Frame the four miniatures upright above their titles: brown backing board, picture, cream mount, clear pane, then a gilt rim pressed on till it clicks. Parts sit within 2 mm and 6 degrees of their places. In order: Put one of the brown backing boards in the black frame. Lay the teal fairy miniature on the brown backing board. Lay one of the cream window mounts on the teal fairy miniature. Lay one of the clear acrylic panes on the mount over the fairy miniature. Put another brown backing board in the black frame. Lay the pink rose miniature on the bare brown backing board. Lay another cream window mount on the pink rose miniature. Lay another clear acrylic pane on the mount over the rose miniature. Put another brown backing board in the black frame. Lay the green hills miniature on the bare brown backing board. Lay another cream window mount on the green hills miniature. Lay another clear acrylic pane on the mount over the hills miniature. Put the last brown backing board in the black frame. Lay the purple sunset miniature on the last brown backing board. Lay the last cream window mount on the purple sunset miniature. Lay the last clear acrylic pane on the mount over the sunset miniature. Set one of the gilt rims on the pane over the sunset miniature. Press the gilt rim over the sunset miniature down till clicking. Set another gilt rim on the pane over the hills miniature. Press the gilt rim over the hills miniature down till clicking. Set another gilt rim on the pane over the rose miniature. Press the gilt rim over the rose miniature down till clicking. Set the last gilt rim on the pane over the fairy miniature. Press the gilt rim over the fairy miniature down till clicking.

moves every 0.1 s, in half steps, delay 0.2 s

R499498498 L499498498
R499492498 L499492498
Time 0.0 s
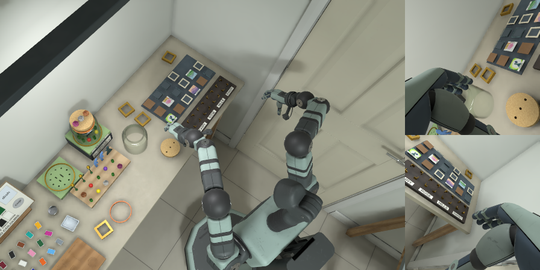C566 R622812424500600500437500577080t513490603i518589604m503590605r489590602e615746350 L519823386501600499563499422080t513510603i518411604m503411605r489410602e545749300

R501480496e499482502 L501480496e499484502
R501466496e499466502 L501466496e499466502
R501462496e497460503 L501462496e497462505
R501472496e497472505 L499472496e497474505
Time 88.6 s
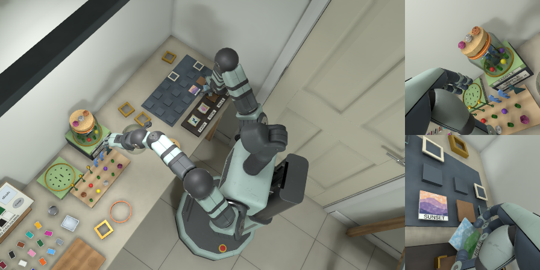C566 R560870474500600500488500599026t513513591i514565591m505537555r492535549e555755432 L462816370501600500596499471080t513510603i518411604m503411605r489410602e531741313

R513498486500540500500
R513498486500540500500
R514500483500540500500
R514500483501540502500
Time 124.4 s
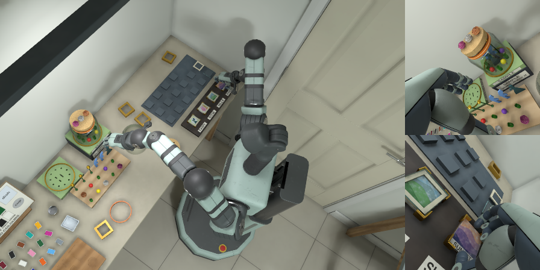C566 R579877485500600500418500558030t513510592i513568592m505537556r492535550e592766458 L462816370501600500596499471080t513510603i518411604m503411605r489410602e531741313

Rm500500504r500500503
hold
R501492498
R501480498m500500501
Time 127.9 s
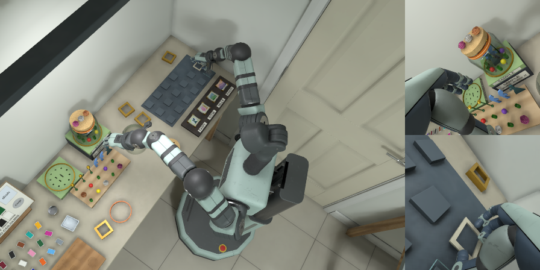C566 R549878514500600501418500557026t513513591i513566592m505537562r492534555e580776461 L462816370501600500596499471080t513510603i518411604m503411605r489410602e531741313

Rm500500497
Rt500505499i501496499r500500498
Rm500500497r500500498
Rr500500498
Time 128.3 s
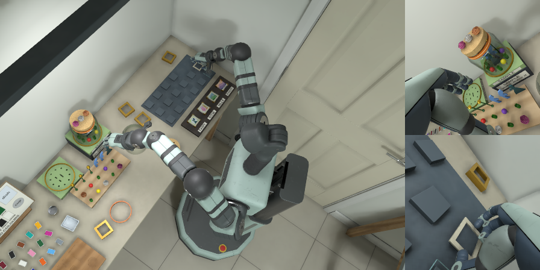C566 R549878514501600501418500557026t513513591i513566591m505537560r492534553e580776461 L462816370501600500596499471080t513510603i518411604m503411605r489410602e531741313

Rt500504499m500500497r500500498
hold
R501496498i500495499m500500497r500500498
R501486498
R501472496500502500500
R507462488500512500500m500501499r499501499
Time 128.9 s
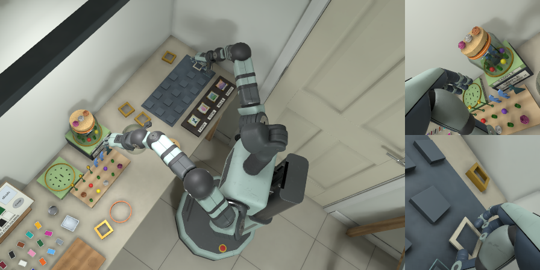C566 R549878514501600501418500557025t513513591i513566592m505537555r492534550e580775461 L462816370501600500596499471080t513510603i518411604m503411605r489410602e531741313

R517462480500524500500
R524472476500532500500e500458477
R528486473500538500500
R530494473500540500500
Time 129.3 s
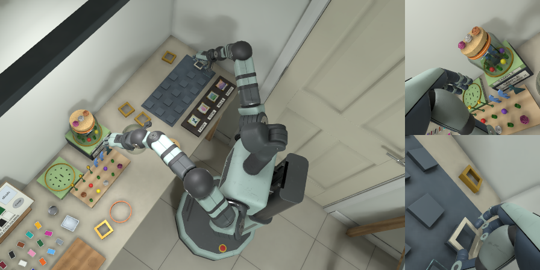C566 R551871512500600500425500566026t513513591i513566592m505538554r491535549e579767456 L462816370501600500596499471080t513510603i518411604m503411605r489410602e531741313

R530498473502540499500
R528498473502538499500
R527498471500538500500
R527498471500540500500
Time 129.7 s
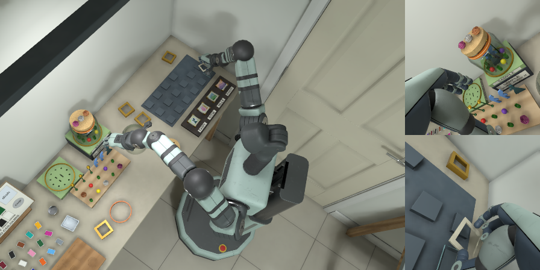C566 R557870506500600501447500585026t513513591i513566592m505538554r491535549e577761452 L462816370501600499596499471080t513510603i518411604m503411605r489410602e531741313

R527498471500540500500
R528498473500538500500
R528498473500538500500
R530498473499540498500
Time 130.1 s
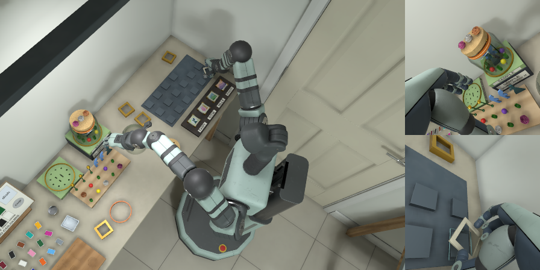C566 R562870501500600500474500597026t513513591i513566592m505538554r491535549e573758448 L462816370501600500596499471080t513510603i518411604m503411605r489410602e531741313

R528496473499540498500
R528498473500540500500
R528498473502540499500
R529498471502540499500
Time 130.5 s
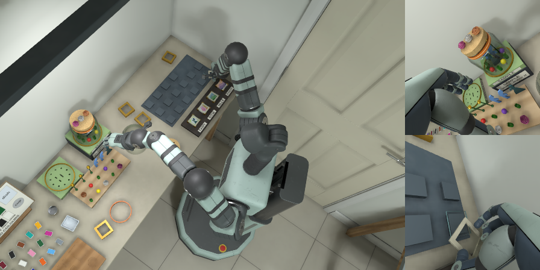C566 R568870496501600500502500600026t513513591i513566592m505538554r491535549e568757445 L462816370501600500596499471080t513510603i518411604m503411605r489410602e531741313

R528498473500540500500
R528498473500540500500
R528500473500538500500
R528500473500536500500
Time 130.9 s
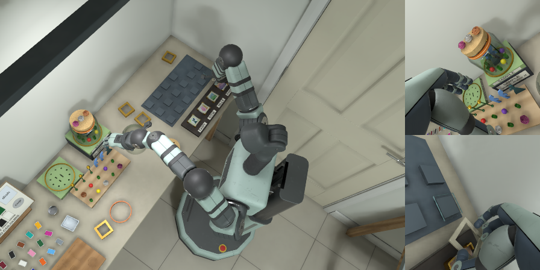C566 R573870490501600500531500595026t513513591i513566592m505538554r491535549e563757442 L462816370501600500596499471080t513510603i518411604m503411605r489410602e531741313

R522502477500532500500
R516508483500524500500
R510514491500514500500
R505510494
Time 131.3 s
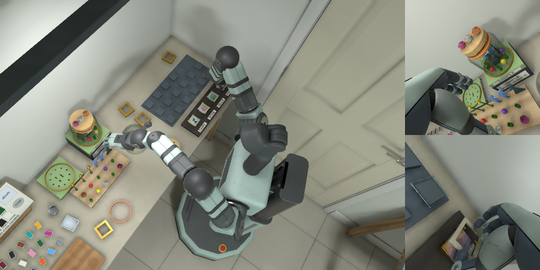C566 R578871485501600500554500584026t513513591i513566592m505538554r491535549e561759441 L462816370501600500596499471080t513510603i518411604m503411605r489410602e531741313

hold
hold
hold
R501502498t499504499
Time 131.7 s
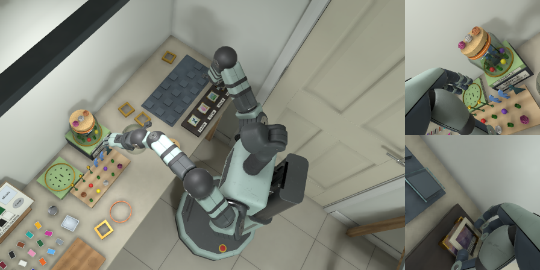C566 R579873484500600500557500582026t513513591i513566592m505538554r491535549e560760442 L462816370501600499596499471080t513510603i518411604m503411605r489410602e531741313

R502506499502498501500
R502508499
R501508498
R501508498500500500500
R501508498
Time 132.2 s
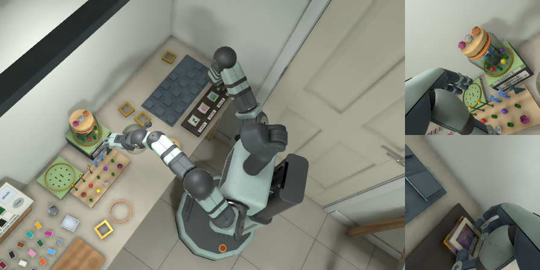C566 R579874485500600501557500582026t513513591i513566592m505538554r491535549e559762443 L462816370501600500596499471080t513510603i518411604m503411605r489410602e531741313

hold
hold
hold
Rt500503500i501496499
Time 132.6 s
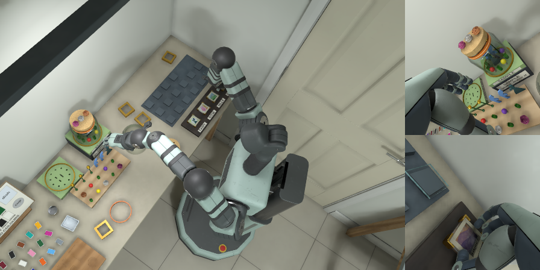C566 R579876485500600500557500582026t513513591i513566592m505538554r491535549e559763443 L462816370501600500596499471080t513510603i518411604m503411605r489410602e531741313

Rt500501500i500499500
Rt500499500i500501500
Rt499499500
Rt500499500i500502500
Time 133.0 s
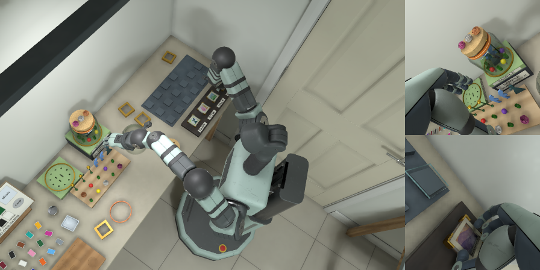C566 R579876485500600500557500582026t513513591i513566592m505538554r491535549e559763443 L462816370501600500596499471080t513510603i518411604m503411605r489410602e531741313

Rt500496501i500504501m500499504r500499503
Rt500494503i499506503m500499506r500499504
Rm500499506r500499505
Rm500500504
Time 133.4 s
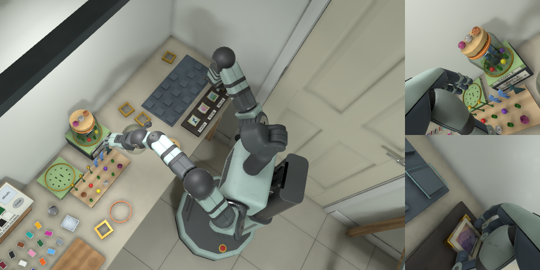C566 R579876485500600500557500582030t512510591i513569592m505537556r491535550e559763443 L462816370501600500596499471080t513510603i518411604m503411605r489410602e531741313

Rm500500503r501500503
hold
R501488498r500500501
R498478501
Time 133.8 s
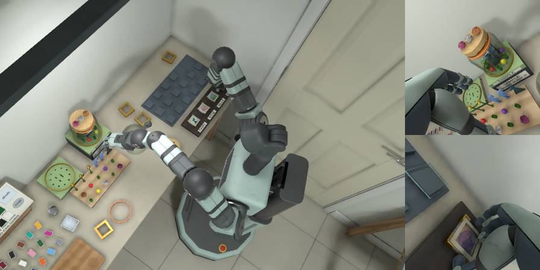C566 R579876485500600500557500582036t512506594i512573595m505536562r492534555e559763443 L462816370501600500596499471080t513510603i518411604m503411605r489410602e531741313

R484472517
R469472538
R454482557
R444494566
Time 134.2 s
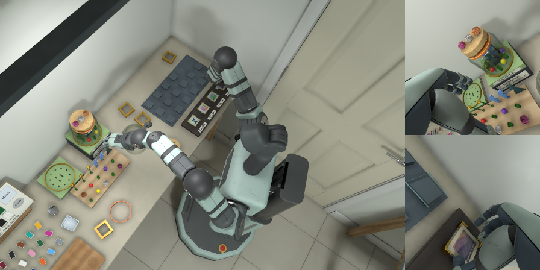C566 R576871489500600500557500582036t512506594i512573595m505536562r491534555e560759441 L462816370501600500596499471080t513510603i518411604m503411605r489410602e531741313

R446502564
R454506555
R470510534
R487512514
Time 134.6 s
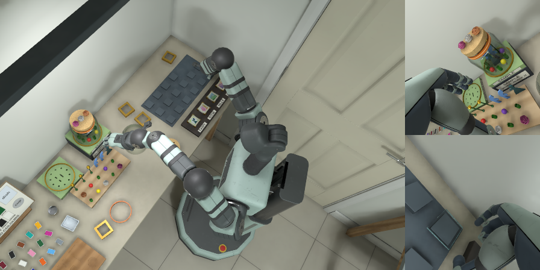C566 R565871502500600500557500582036t512506594i512573595m505536562r491534555e557765443 L461816370501600499596499471080t513510603i518411604m503411605r489410602e531741313

R499508502
hold
hold
hold
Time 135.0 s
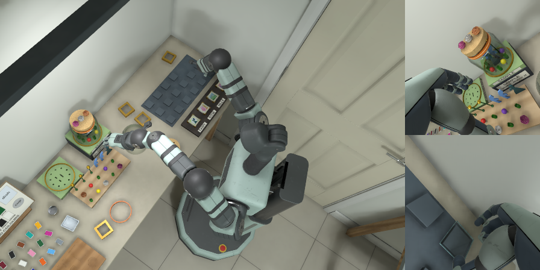C566 R563873505500600500557500582036t512506594i512573595m505536562r491534555e556767445 L462816370501600500596499471080t513510603i518411604m503411605r489410602e531741313

R500508500
R500518500
R502524499
R501524498
R499514498
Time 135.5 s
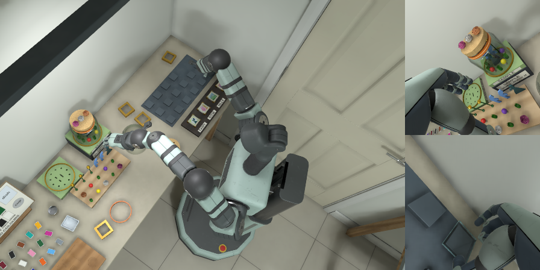C566 R563876505500600500557500582036t512506594i512573595m505536562r491534555e555770446 L462816370501600500596499471080t513510603i518411604m503411605r489410602e531741313

hold
hold
hold
Rt500503497i500496497
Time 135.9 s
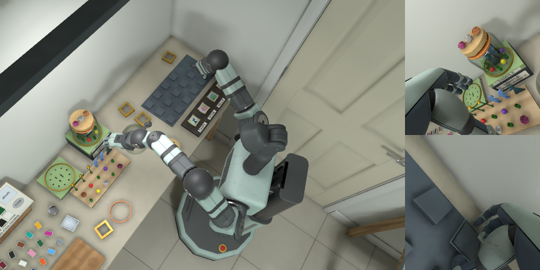C566 R563879505500600500556500583036t512506594i512573595m505536562r491534555e555772446 L462816370501600500596499471080t513510603i518411604m503411605r489410602e531741313

Rt501504497i501495497
Rt501505497i501495497
Rt501505499i501496499
Rt500504500i500495500
Rt500505500i500495500
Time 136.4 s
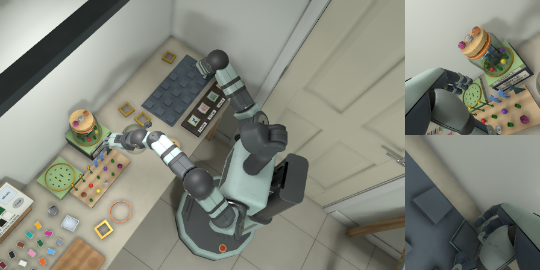C566 R563879505500600500557500583028t513511591i513567591m505536562r491534555e555772446 L462816370501600500596499471080t513510603i518411604m503411605r489410602e531741313

Rt500501500i500499500
Rt500504499i500497499m500500498r500500498
Rm500500497
Rt500505499i500496499r500500497
Rm500500497
Rt500504499r500500498
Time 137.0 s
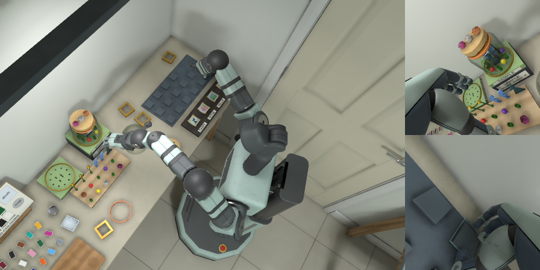C566 R563879505500600500557500582025t513513591i513566591m505536559r491534553e555772446 L462816370501600500596499471080t513510603i518411604m503411605r489410602e531741313

Rm500500497r500500498
R502494499
R502482499m500500497r500500498
R509468489
R521456473
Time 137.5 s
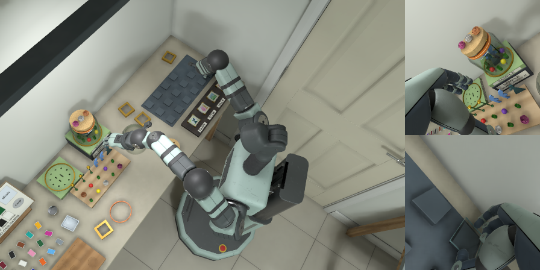C566 R563877505500600500557500582025t513513591i513566591m505537556r491534550e555771446 L462816370501600499596499471080t513510603i518411604m503411605r489410602e531741313

R536458452i501495499m500501499r500501499
R551476433
R559494424498498501500
R556502429
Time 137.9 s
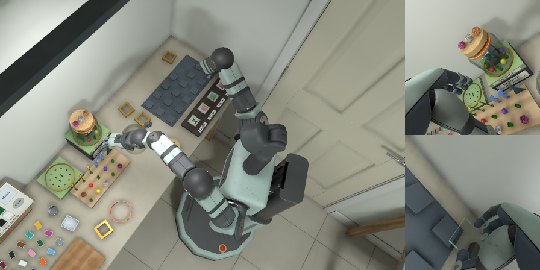C566 R570870496500600501556500583026t513513591i513566592m505537554r491535549e559761442 L462816370501600500596499471080t513510603i518411604m503411605r489410602e531741313

R543506446500500500500
R524512468
R511512486
R505506494
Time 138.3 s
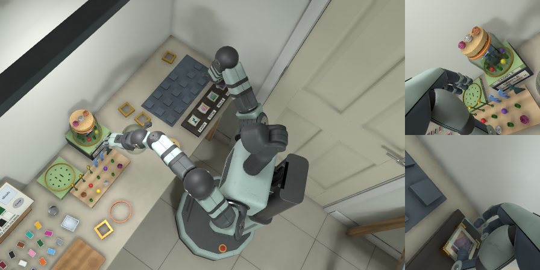C566 R579872485500600500556500583026t513513591i513566592m505537554r491535549e561759441 L462816370501600500596499471080t513510603i518411604m503411605r489410602e531741313

hold
R501498498
hold
R499500498
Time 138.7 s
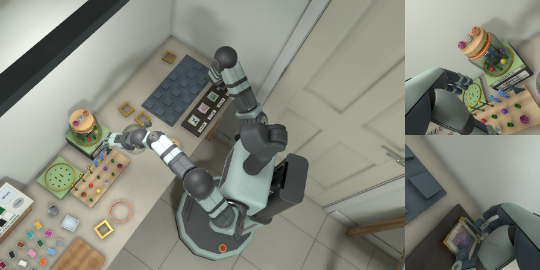C566 R579873484500600500556500583026t513513591i513566592m505537554r491535549e560760442 L462816370501600499596499471080t513510603i518411604m503411605r489410602e531741313

R502504499
R502506499
R502504499
R501504498
